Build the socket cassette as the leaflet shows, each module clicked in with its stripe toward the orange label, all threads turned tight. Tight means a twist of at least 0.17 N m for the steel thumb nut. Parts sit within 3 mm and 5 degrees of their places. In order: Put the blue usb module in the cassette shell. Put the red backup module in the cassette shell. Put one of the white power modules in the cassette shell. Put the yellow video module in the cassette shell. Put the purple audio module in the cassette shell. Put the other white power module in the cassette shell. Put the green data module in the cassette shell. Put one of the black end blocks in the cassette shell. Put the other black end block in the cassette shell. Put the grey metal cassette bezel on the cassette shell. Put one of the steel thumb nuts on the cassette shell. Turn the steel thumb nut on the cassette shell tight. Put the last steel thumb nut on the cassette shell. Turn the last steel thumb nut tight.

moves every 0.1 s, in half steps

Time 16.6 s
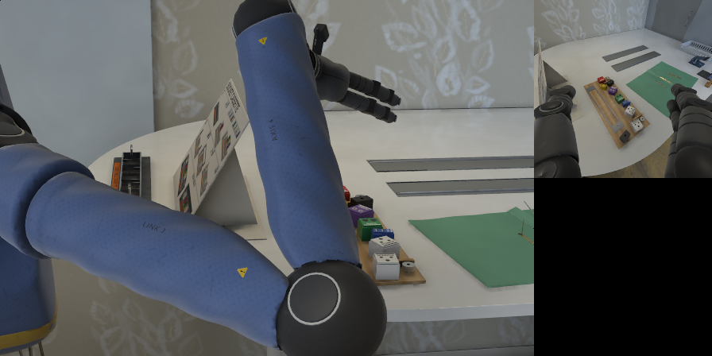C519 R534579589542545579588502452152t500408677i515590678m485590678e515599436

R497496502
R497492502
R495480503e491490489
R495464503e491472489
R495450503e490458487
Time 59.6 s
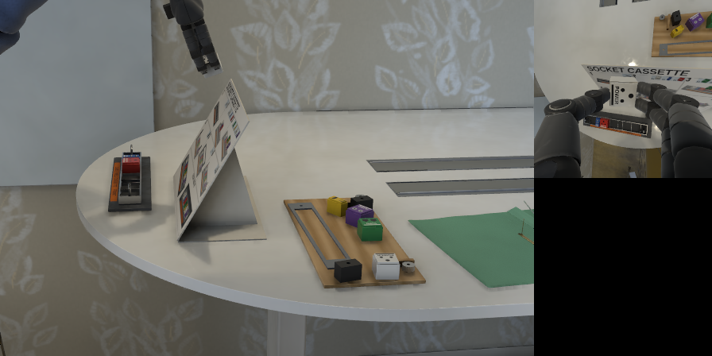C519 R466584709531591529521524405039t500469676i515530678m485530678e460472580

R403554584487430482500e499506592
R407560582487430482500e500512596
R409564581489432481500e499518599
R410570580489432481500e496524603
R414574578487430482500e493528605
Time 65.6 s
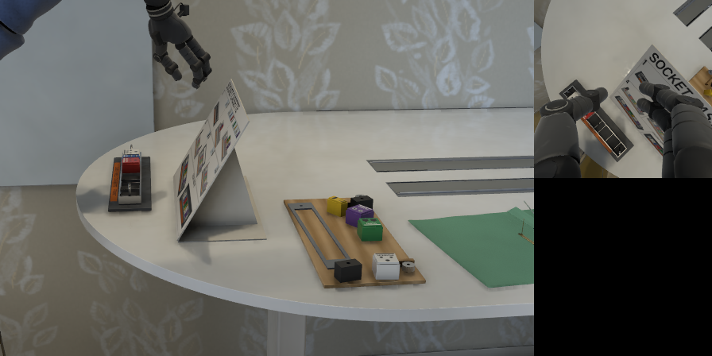C519 R457596730529588536577501436050t500463676i515536678m485536678e462479607

R595424445507548512500
R602432441507550512500e509494418
R604446437509550511500e508500425
R609470437511550510500e516514430
R612496435511550510500e526528438
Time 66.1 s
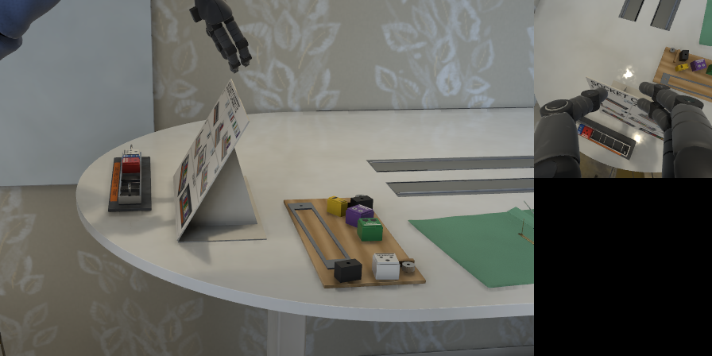C519 R485583713534589530539516409050t500463676i515536678m485536678e465478584

R609528437510550508500
R605552439511550507500
R596572442514548508500
R591578445514548508500e542566461
R587584447515548510500e540568466
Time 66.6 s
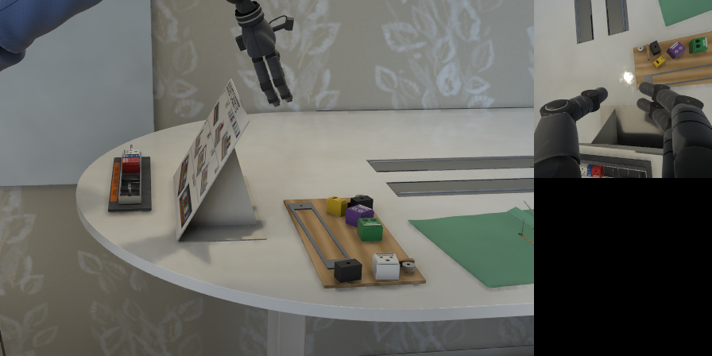C519 R513600696538589524494529404050t500463676i515536678m485536678e475492572

R582588450515548510500e541574471
R582596450513550513500e540578478
R580598454508548521500
R576598459498548532500
R573600463489548544500
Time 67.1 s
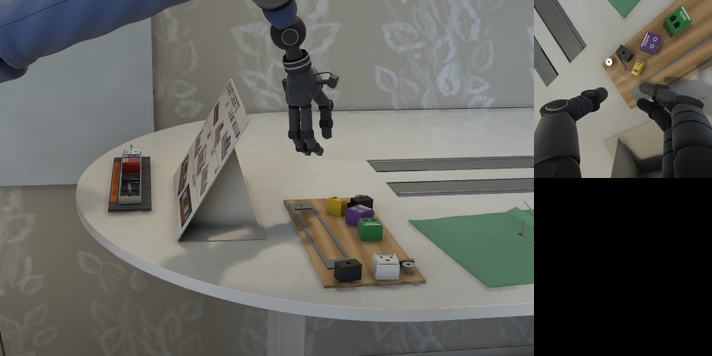C519 R535627682527595514447526420050t500463676i515536678m485536678e485512569

R559594474482544548500
R546586479480536545500
R526566489485526533500e514552589
R510548494489516521500e508540568
R499524498
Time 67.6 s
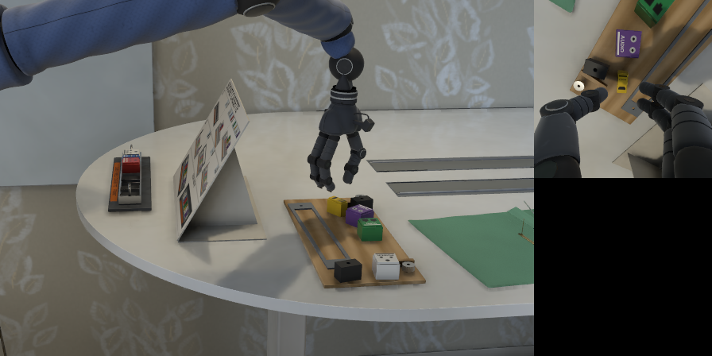C519 R544646677496600498424496435050t500463676i515536678m485536678e490526588

R496510498
R497502499499500498500
hold
hold
hold
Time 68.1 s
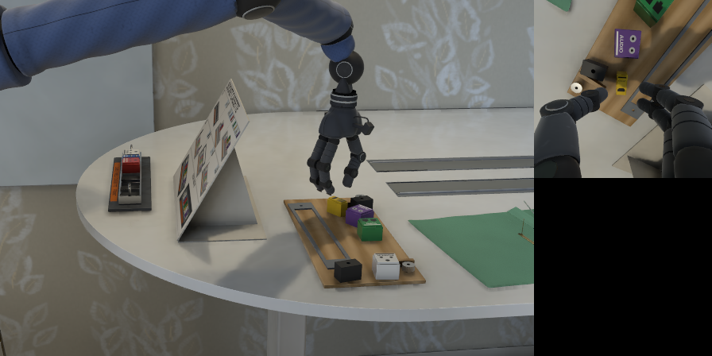C519 R544647677497600498424496435050t500463676i515536678m485536678e491528590

hold
hold
hold
hold
R497496502
R495496503
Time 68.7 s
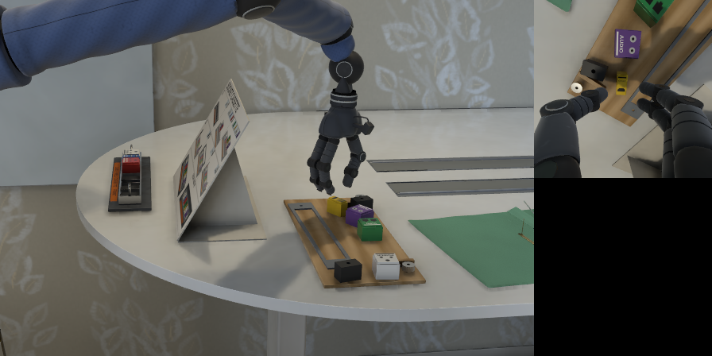C519 R544647677497600498424496435050t500463676i515536678m485536678e491528590

R495496503
hold
hold
R497498502t500502500i500498500m500497500
R497500502t500510500i500490500m500490500
R497506502498500501500t500506499i500495499m500495499
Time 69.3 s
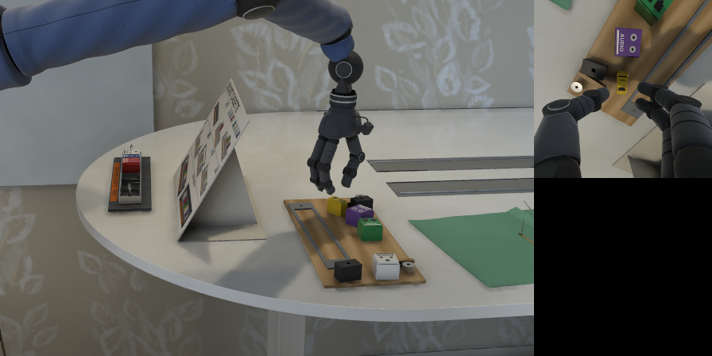C519 R544648678497600497424496435040t500468676i515531678m485530678e491528590

R497512502t500502500i500498500m500498500
R497514502t500501500i500499500m500499500
R497516499t500511497i500491498m500491498
R497516499t500502500i500498500m500497500
R496518500t500502500i500498500m500498500
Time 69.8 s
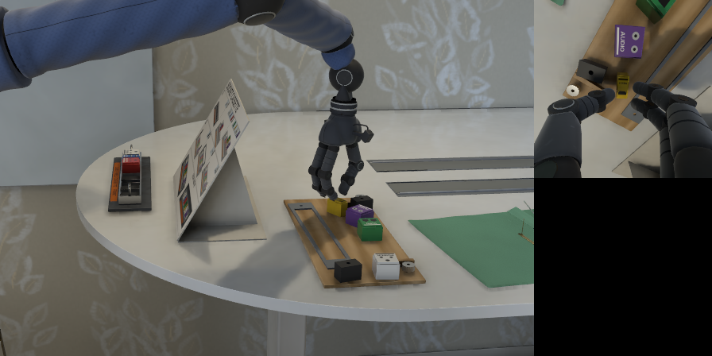C519 R544652678496600497424495435029t500474675i515526677m485525677e491531592

R496516500t500509497i500492498m500492498
R497516502t500501500i500499500m500499500
R497514502t500508498i500494499m500493499
R496512500t500494503i500504502m500504502
R496508500
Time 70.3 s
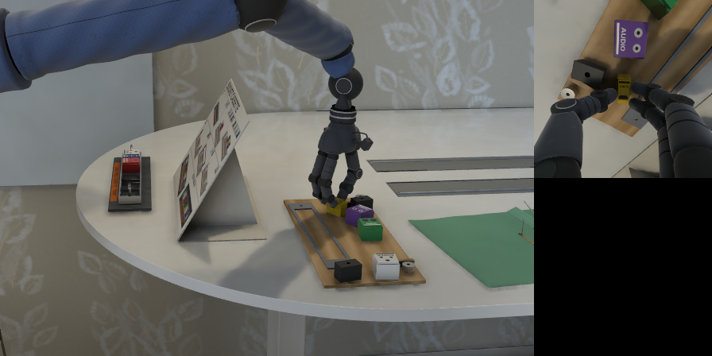C519 R544657678496600497424495435023t500477675i515523677m485522677e492534592

Rt500493503m500505502
R497500502t500497501m500502501
Rt500499500m500501500
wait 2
R497498499t500505500i500495500m500494500
R499498498
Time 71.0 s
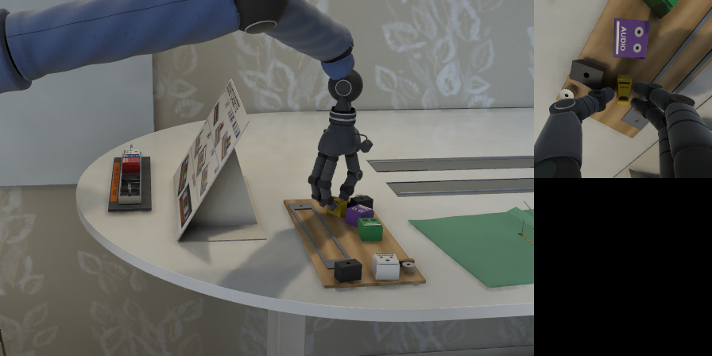C519 R544658678496600497424495435026t500475677i515523678m485523678e492534592

Rt500505500i500495500
R497496499t500505500i500495500m500494500
Rt500501500i500495500m500498500
Rt500510496i500493497m500492497
R496492500t500520491i500487494m500485493
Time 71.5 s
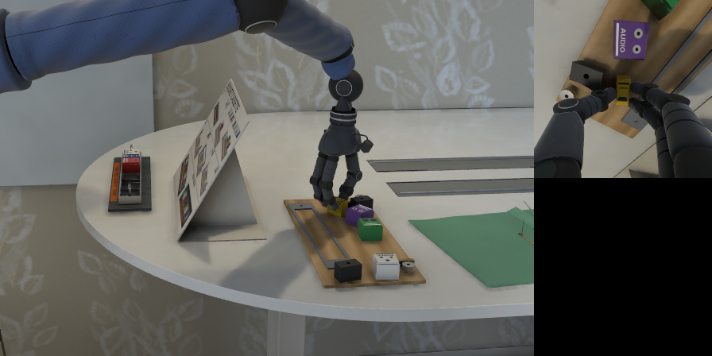C519 R544658677496600497424495435018t500478677i515519678m485518678e492534592

R497484499t500528487i500481492m500479491
R497460499i500481492
R494434501501502497500t500526488
R484404505505506492500
R472382508510510485500e484438451
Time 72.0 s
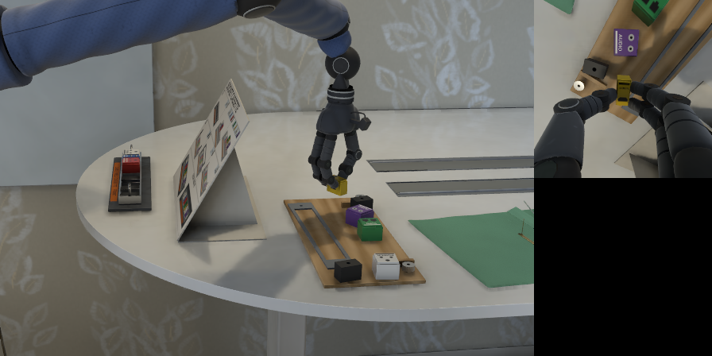C519 R543642678500600500422500437016t500480676i515519677m485518678e490527587

R455372511517520474500e480432416
R440368513526530466500
R429374515535538465500
R425380519538544470500
R423386523536544483500e477466439
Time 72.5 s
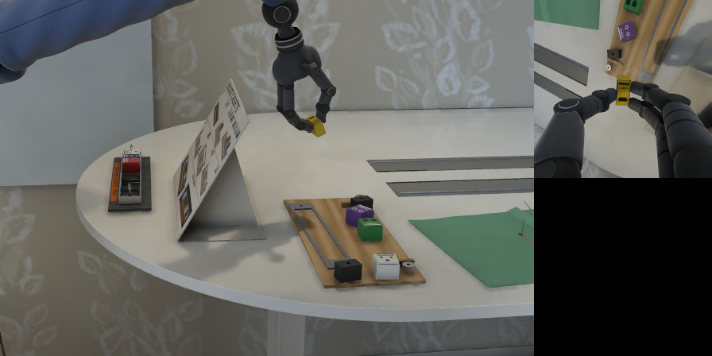C519 R527609682533592520412538470016t500480676i515519677m485518678e484512562

R418390531533544496500e478462467
R409396534528544511500e480462486
R400404532523542519500
R392416535522542522500
R383432535522542524500e483464518
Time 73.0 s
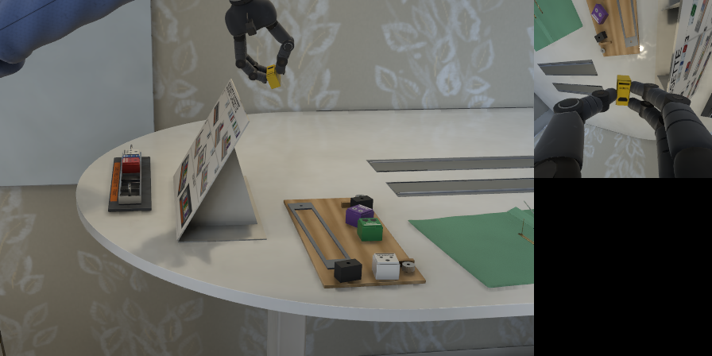C519 R502584691534589530406530516016t500480676i515519677m485518678e478501559

R375454540520542525500e472446524
R369476542520542525500e479456531
R364502545521542527500e495486538
R370524544519542528500e510508543
R376548542518542529500e518522552
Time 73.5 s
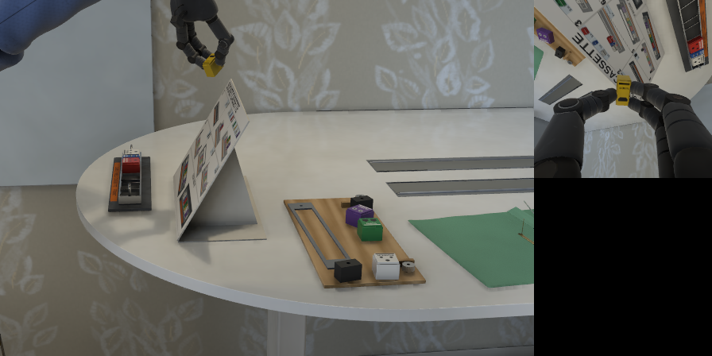C519 R468582703527590535417503556016t500480676i515519677m485518678e474492569

R381562539518542529500e520528560
R388578535515542528500e524538567
R391586536513544529500e524544579
R399594533504544533500e520546591
R406598534493544535500
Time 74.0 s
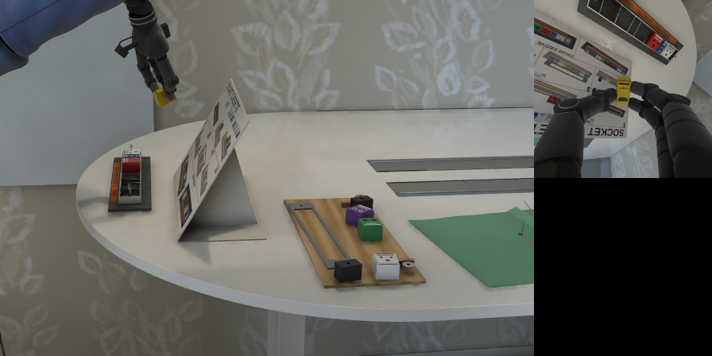C519 R440605712517592534449479583016t500480676i515519677m485518678e478499591

R412602532480544536500
R421604531471544534500
R432604527468538529500e498566620
R445600521471528522500e495566604
R461588512481516511500e500560573
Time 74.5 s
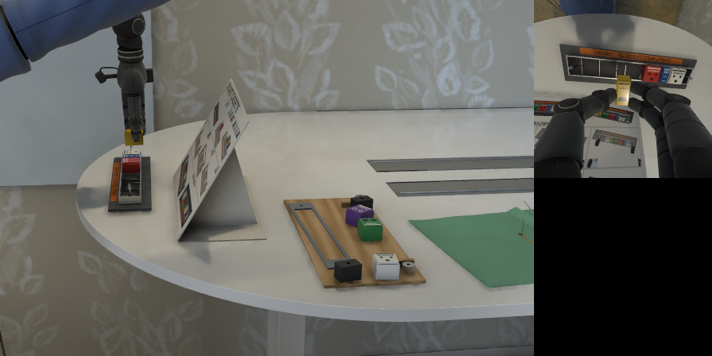C519 R422633719500600508484493598016t500480676i515519677m485518678e479514624

R474574507490508506500e502556550
R486552504e506542525
R494534501
R497518499
R498508501
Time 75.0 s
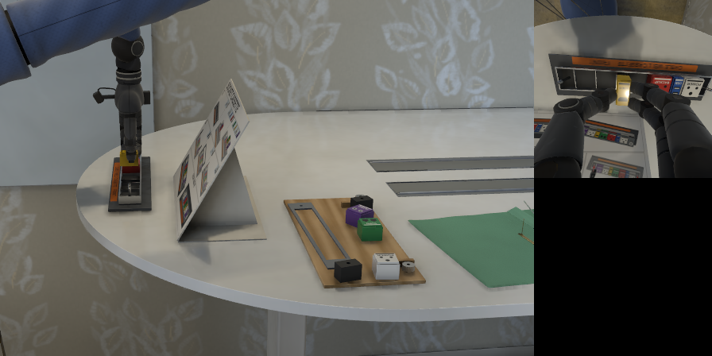C519 R420644719499600505486495599016t500480676i515519677m485518678e479524631

hold
hold
hold
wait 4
R498500501
hold
